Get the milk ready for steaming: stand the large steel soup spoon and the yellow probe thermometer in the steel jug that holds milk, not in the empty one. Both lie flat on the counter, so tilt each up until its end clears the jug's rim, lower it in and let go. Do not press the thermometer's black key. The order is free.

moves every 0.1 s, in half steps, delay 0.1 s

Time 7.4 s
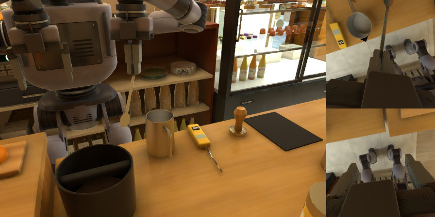C528 R429552387500600500406500465094e358507390 L482548397498600491402499518007e523523455

L540470489519532493500e479448496
L541474487517532492500e474450493
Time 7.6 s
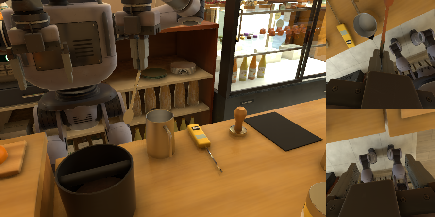C528 R429552387500600500406500465094e358507390 L486545396499600499404500529007e521517454

L538478488517532492500e470454491
L538480488517532492500e469458490
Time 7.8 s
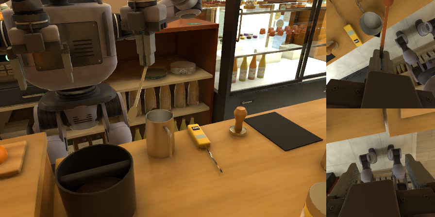C528 R429552387500600500406500465094e358507390 L491542395503600506409500541007e519512453

L537482490515534490500e469460490
L537486492513534489500e471464494
